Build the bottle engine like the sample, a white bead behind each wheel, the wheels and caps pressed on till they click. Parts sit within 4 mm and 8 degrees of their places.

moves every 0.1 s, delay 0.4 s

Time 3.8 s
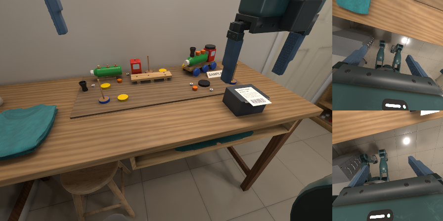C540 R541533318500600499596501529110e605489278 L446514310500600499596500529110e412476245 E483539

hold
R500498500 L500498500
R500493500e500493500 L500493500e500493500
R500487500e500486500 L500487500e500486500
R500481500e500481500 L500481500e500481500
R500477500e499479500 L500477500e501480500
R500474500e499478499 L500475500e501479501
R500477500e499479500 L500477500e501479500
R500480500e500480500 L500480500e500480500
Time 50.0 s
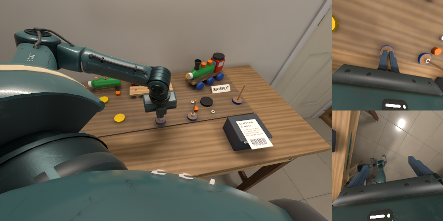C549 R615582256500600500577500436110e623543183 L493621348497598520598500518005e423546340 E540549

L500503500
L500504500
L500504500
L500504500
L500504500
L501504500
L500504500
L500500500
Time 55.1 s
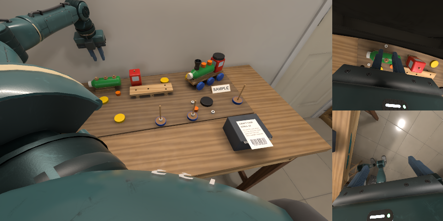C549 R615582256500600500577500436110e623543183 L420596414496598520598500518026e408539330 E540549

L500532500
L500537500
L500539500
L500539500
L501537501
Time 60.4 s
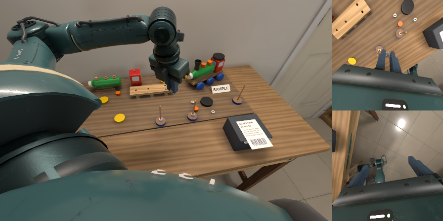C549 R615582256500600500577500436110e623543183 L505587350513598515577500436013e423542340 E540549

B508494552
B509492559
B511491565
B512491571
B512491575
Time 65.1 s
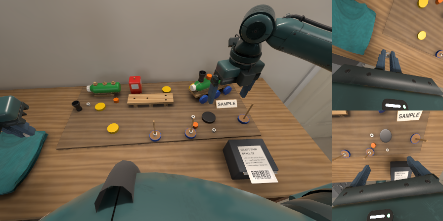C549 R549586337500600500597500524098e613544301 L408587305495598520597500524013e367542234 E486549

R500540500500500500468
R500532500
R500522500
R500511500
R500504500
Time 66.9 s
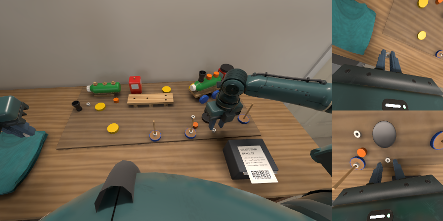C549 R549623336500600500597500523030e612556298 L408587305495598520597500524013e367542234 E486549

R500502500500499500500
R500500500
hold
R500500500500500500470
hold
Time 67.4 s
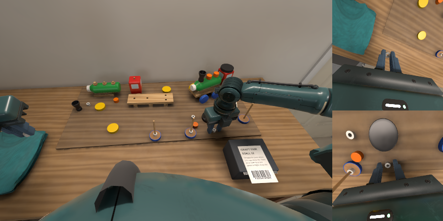C549 R549629336500600500597500523030e611557299 L408587305495598520597500524013e367542234 E486549

hold
hold
hold
hold
R500498500
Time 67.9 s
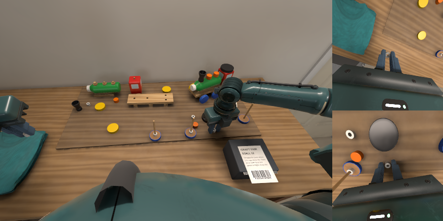C549 R549629336500600500597500524018e611557299 L408587305495598520597500524013e367542234 E486549

R500491500
R501481500
R505468502
R512460505
R524462509
R535468514
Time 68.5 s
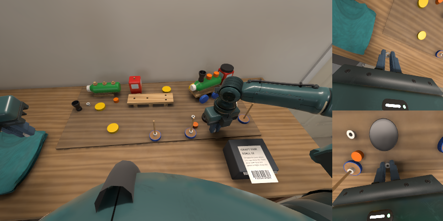C549 R549628336500600500597500524013e611556299 L408587305495598519597500524013e367542234 E486549

R542473518
R545477518
R544480518
R541482517
R532488513
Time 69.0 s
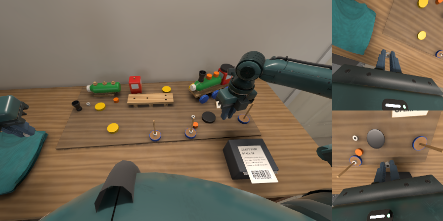C549 R559609340500600500597500524013e617548294 L408587305495598520597500524013e367542234 E486549

R522495508500501499500
R511499504
hold
hold
hold
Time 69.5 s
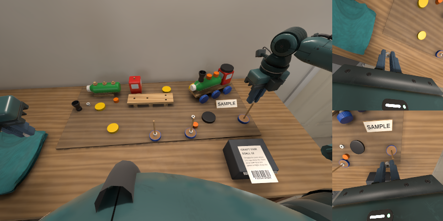C549 R580599349499600500597501524013e622543287 L408587305495598520597500524013e367542234 E486549

hold
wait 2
R500507501
R500513502
R500513502
R500509501
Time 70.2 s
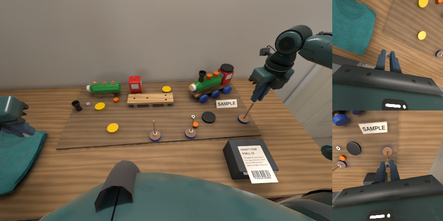C549 R583598350500600500597500524013e623543287 L408587305495598520597500524013e367542234 E486549

R500507500
R500506500
R500504500
hold
hold
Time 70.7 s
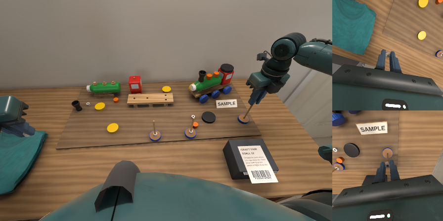C549 R583604351500600500597500523013e622544287 L408587305495598520597500524013e367542234 E486549

hold
R500508500
R500516500
R499524500
R499528500e498502503
R500529500e498502503
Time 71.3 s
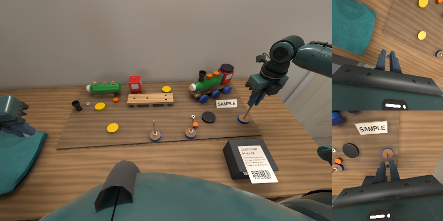C549 R583605351500600500597500523013e622545287 L408587305495598520597500524013e367542234 E486549

R501526500e497507503
R500521499e498506502
R500514500e498504502
R500507501
hold
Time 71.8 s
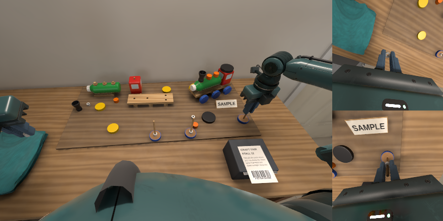C549 R583618351500600500597500523013e621547289 L408587305495598520597500524013e367542234 E486549

hold
hold
R500499500500499500510
R500499500500499500508
R500500500
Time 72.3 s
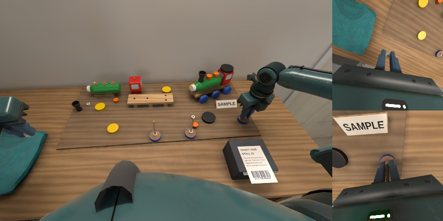C549 R583625351500600500597500523013e620549289 L408587305495598520597500524013e367542234 E486549

hold
R500499500
R500496500
R500495500
R500497500
hold
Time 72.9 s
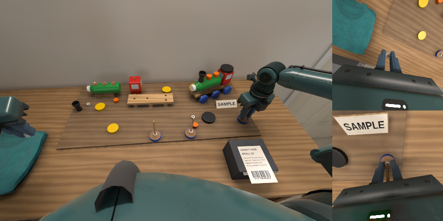C549 R583625351500600500597500524021e620549289 L408587305495598520597500524013e367542234 E486549

hold
R500500500500500500479
hold
hold
hold
hold
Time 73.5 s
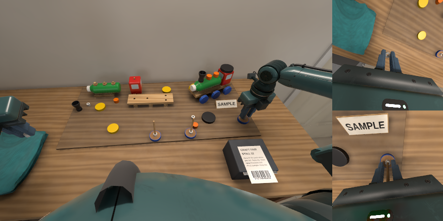C549 R583623351500600500597500524021e621549289 L408587305495598520597500524013e367542234 E486549

hold
R500495500
R500486500
R499474500
R497462499
R488459497
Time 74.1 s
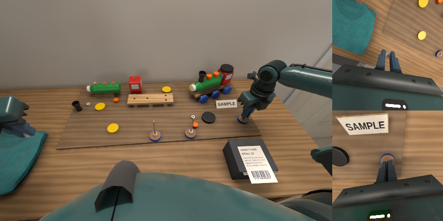C549 R583623351500600500597500524005e621549289 L408587305495598520597500524013e367542234 E486549

R474464493
R461473490500499500500
R453483489500498500500
R451489488e485502522
R449491488499498501500
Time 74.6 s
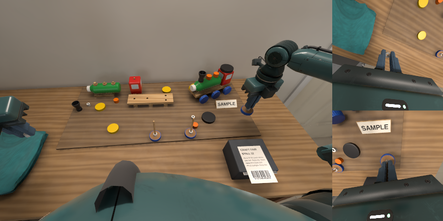C549 R579606350500600500597500524005e622545288 L407587305495598520597500524013e367542234 E486549

R450491487500498501500
R450491487500498500500
R449491488500498500500
R449491488500498501500
R450491487500498501500
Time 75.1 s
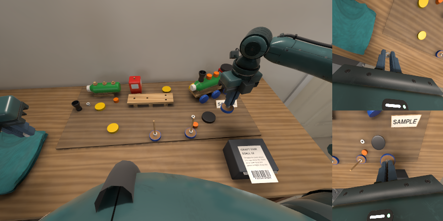C549 R554597343500600500596500527005e615546298 L408587305495598519597500524013e367542234 E486549

R450491487500498500500
R451496488500498500500
R452504488e459503520
R463519490500498501500e469507512
R478537495
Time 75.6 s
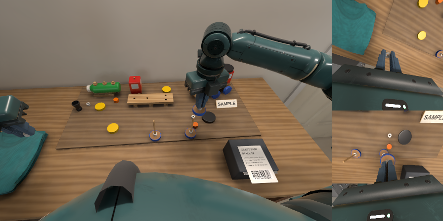C549 R526592336500600500595500531005e599549312 L408587305495598519597500524013e367542234 E486549

R492548498
R498550500
R500543500
R500532500
R500520500
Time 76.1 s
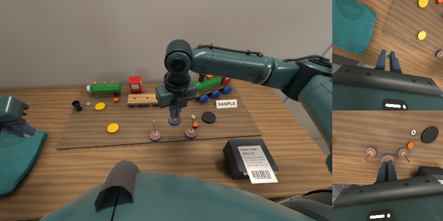C549 R507603332500600500594500533005e581554321 L408587305495598520597500524013e367542234 E486549

hold
R500501500
hold
hold
hold
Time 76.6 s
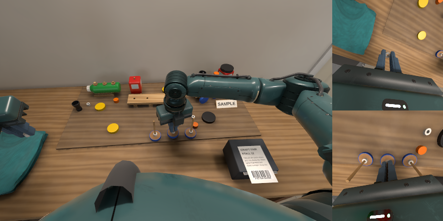C549 R507621332500600500594500533005e581563318 L408587305495598520597500524013e367542234 E486549

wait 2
R500501500
R500503499
R500504499
R500505499
R500505500
R500505500
R500504500
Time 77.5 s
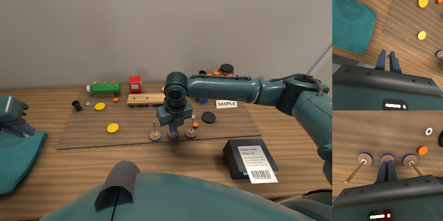C549 R507622331500600500594500533005e581563318 L408587305495598520597500524013e367542234 E486549

R500500500
hold
hold
hold
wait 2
R500500500500500500521
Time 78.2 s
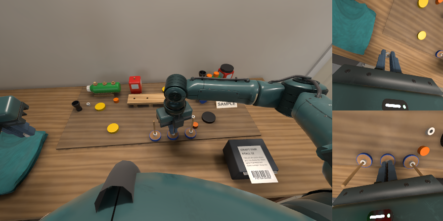C549 R507623331500600500594500533005e581564318 L408587305495598520597500524013e367542234 E486549

hold
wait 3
R500494499
R500486499
R500475500
R500464501
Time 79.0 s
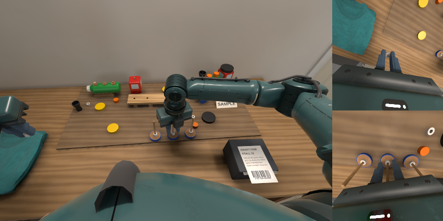C549 R507623331500600500594500533026e581564318 L408587305495598520597500524013e367542234 E486549

R499461503500498500500
R498464508500496499500
R496478513500491499500
R494493517500486500500
R493501520500483500500
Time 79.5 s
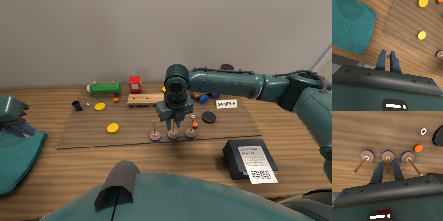C549 R507613331499600500594500533026e581560319 L408587305495598520597500524013e367542234 E486549

R492504522500482499500
R492504523500482499500
R492504523500482500500
R492504522500482500500
R492504522500482500500
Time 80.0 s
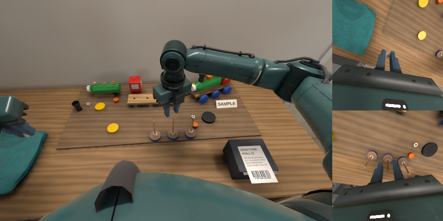C549 R505603339500600500586500552026e577555322 L408587305495598520597500524013e367542234 E486549

R493504523501482500500
R493504523501483500500
R492503522500483499500
R492503522500482499500
R492504522501482500500
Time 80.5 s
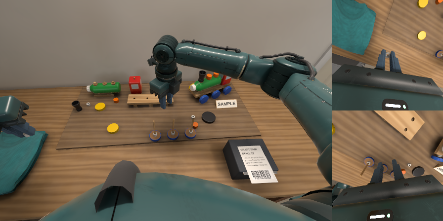C549 R500605351500600499564501577026e570554324 L408587305495598520597500524013e367542234 E486549

R492504523501482500500
R492503523500482500500
R492503522500482500500
R493504521501483500500
R494503520501483499500
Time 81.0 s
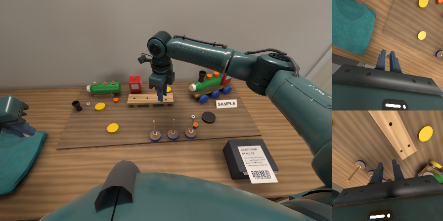C549 R496608363500600500535500594026e561553325 L408587305495598520597500524013e367542234 E486549

R495505515500487499500
R496507510500493500500
R498507505501497500500
R500503502
R500501500500500500500
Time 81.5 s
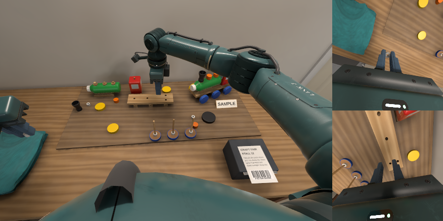C549 R492610375500600500503500600026e548551326 L408587305495598520597500524013e367542234 E486549

R500500500
hold
hold
R500509500500500500540
R499519501500501500540
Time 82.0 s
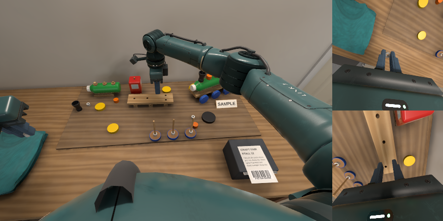C549 R491612378500600500496500600026e544552325 L408587305495598520597500524013e367542234 E486549

R499526500500501500540e494509497
R500527500500500500538e494508497
R500522501
R500517500
R500509500
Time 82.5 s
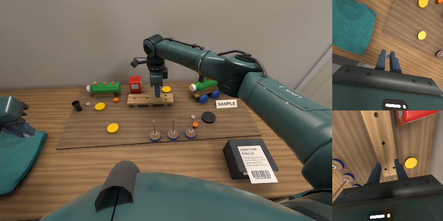C549 R491618378500600500497500600042e543554325 L408587305495598520597500524013e367542234 E486549

hold
hold
hold
R500500500500500500460
R500500500500500500460
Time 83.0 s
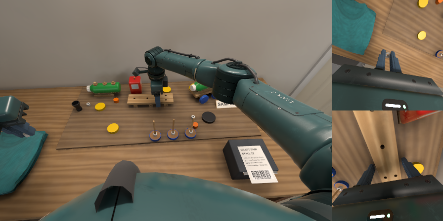C549 R491627378500600500497500600075e540557323 L408587305495598520597500524013e367542234 E486549

R500500500500500500460
R500500500500500500460
R500500500500500500490
R500500500500500500490
R500495500500500500490
R500487500
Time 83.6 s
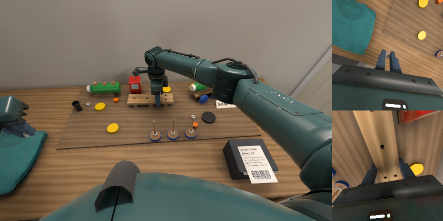C549 R491627378500600500497500600059e540557323 L408587305495598520597500524013e367542234 E486549

R500475496
R499463489
R500456481
R500454476
R499454473e521481504
R499454473e517479503
R499460476
